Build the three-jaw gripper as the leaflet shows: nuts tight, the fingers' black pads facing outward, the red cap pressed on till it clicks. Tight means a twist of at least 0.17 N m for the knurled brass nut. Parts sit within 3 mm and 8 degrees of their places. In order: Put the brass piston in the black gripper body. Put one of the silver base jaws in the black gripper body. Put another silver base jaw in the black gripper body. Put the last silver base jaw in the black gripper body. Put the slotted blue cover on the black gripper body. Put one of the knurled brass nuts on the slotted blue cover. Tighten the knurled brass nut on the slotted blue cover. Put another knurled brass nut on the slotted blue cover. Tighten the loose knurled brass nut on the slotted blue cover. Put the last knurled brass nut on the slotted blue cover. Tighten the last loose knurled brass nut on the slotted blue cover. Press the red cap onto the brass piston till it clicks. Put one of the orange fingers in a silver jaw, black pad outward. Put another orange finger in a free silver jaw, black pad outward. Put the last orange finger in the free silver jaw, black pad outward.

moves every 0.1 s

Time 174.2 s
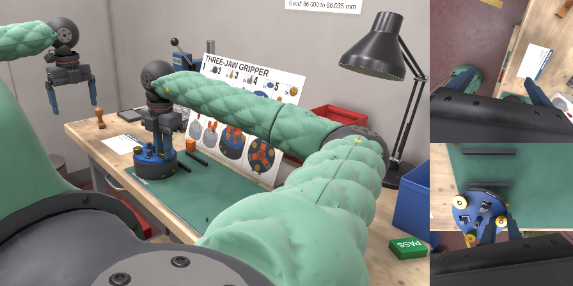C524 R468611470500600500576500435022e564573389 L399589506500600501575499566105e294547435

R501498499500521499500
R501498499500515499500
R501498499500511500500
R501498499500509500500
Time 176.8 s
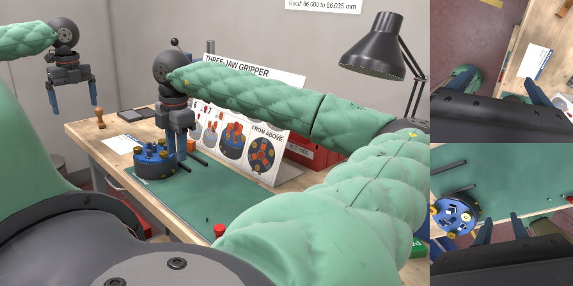C524 R480602449500600501559500419039e581565378 L399589506500600501575499566105e294547435

R526510453
R526510452499499500500
R526509453499498500500
R527509452
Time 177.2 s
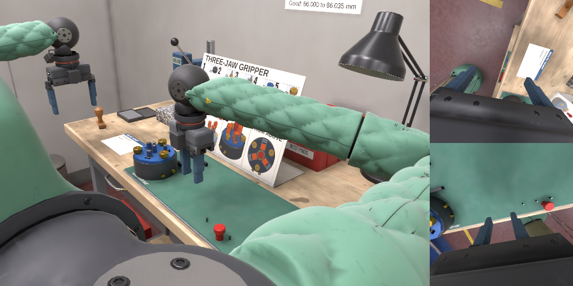C524 R491606430500600501561500421039e595569365 L399589506500600501575499566105e294547435

R527510452500498500500
R526510454
R524509457499499500500
R521510462499499500500
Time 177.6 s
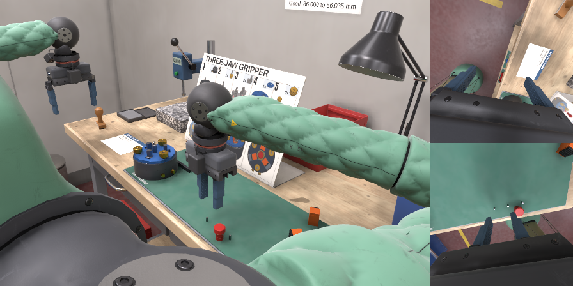C524 R501611411500600500562501422039e607572348 L399589506500600501575499566105e294547435

R517510469
R512510478
R507508487
R503506493
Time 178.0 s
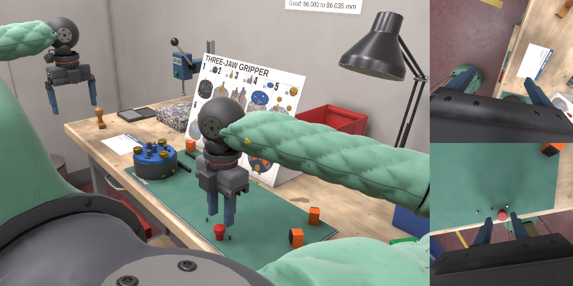C524 R505615404500600500563500422039e612575338 L399589506500600501575499566105e294547435

hold
hold
R501499498
hold
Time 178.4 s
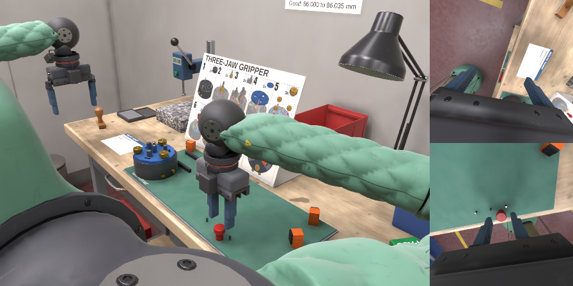C524 R506616403500600500563500422039e612575338 L399589506500600500575499566105e294547435

hold
hold
R498504498
R497510498
R498513498
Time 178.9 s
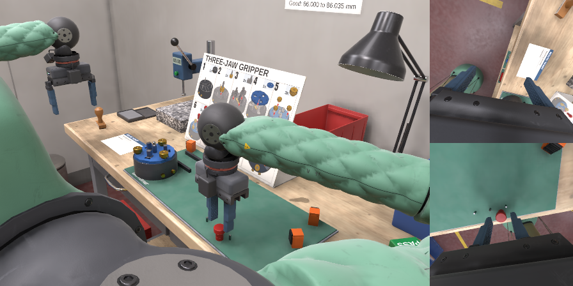C524 R505618403500600500562500422039e612577338 L399589506500600501575499566105e294547435

R499512498
R500509498
R500506498
R500503499
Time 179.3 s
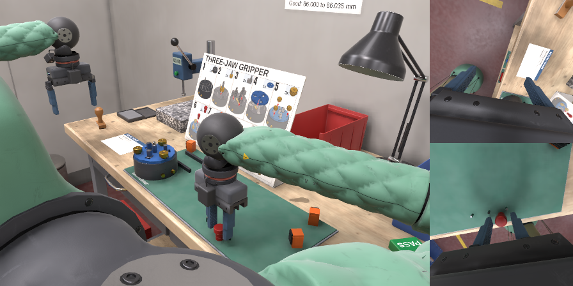C524 R505622403500600500563500422039e612579337 L399589506500600501575499566105e294547435

hold
hold
R500499498500500500461
hold
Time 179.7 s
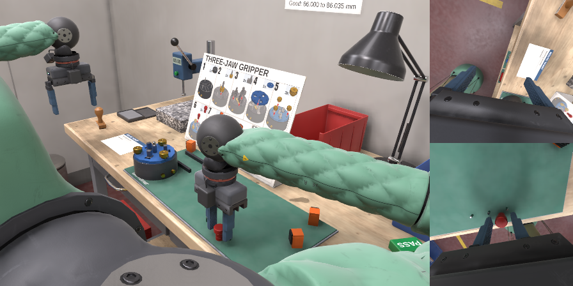C524 R505623403500600500563500422031e611580337 L399589506500600500575499566105e294547435

hold
hold
R500496499
R500488499
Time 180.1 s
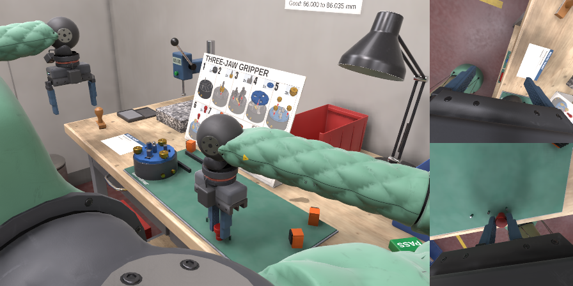C524 R505622403500600500562500422023e611580337 L399589506500600501575499566105e294547435

R499478500
R495468507
R490464517
R482470529
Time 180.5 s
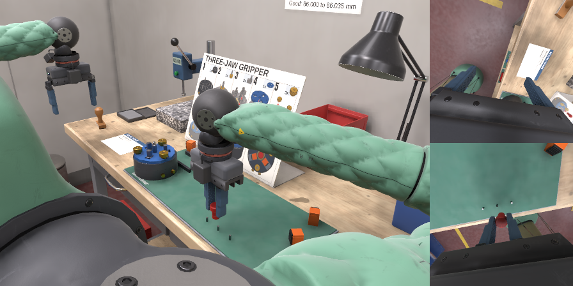C524 R503612406500600500563500422023e610574343 L399589506500600501575499566105e294547435

R476478539
R473486543
R472488545
R472488545e468476542
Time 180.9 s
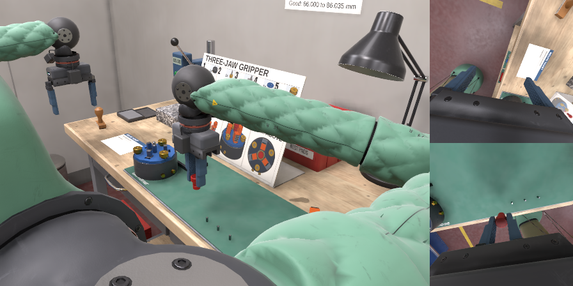C524 R490604427500600499563499422023e598570360 L399589506500600500575499566105e294547435

R473488544e469466539
R473488544e467471537
R473489544e464488535
R473488545
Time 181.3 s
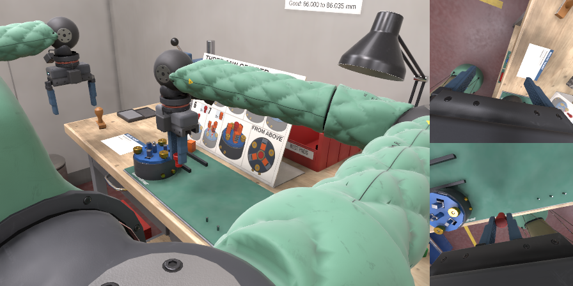C524 R479600446500600499563499422023e586558375 L399589506500600501575499566105e294547435

R473488546
R473488545
R473489544
R473490543
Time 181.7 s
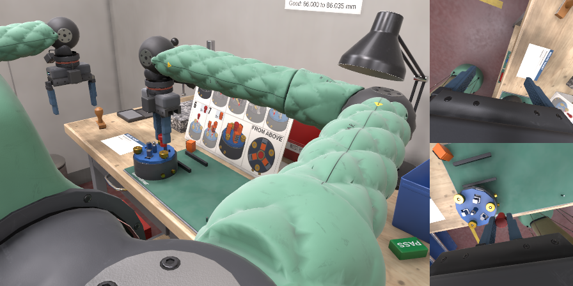C524 R468596465500600499563499422023e570555388 L399589506500600500575499566105e294547435

R476493540
R480499533
R486505525
R493510513
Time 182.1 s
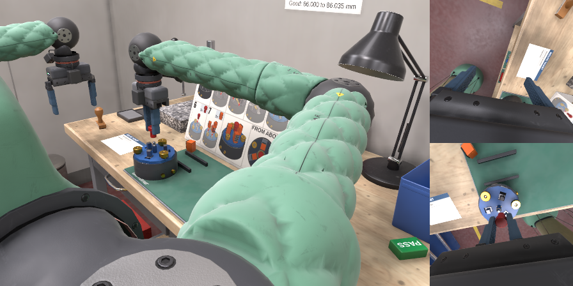C524 R460597479500600499563499422023e556553396 L399589506500600500575499566105e294547435

R498510504
R500506499
hold
hold
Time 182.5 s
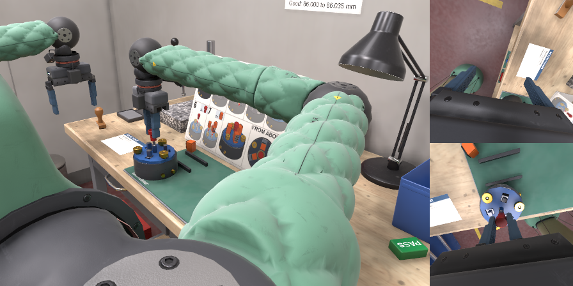C524 R460599479500600500563500422023e556554396 L399589506500600501575499566105e294547435

hold
hold
hold
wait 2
R501500499
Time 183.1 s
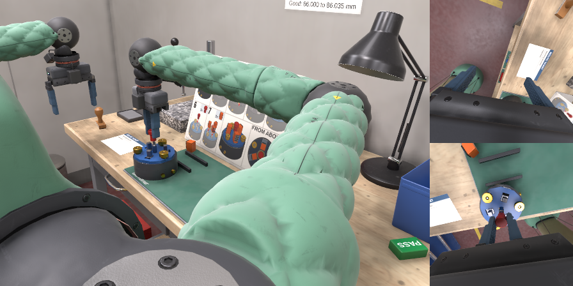C524 R460599479500600500563500422023e555554396 L399589506500600501575499566105e294547435

R501501499
R501502499
R501501499
R500502499
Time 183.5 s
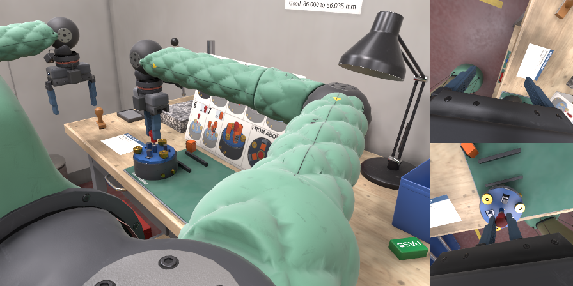C524 R460601480500600500562500422023e556555396 L399589506500600501575499566105e294547435

R500502498
R500502498
R500503498
R500502499
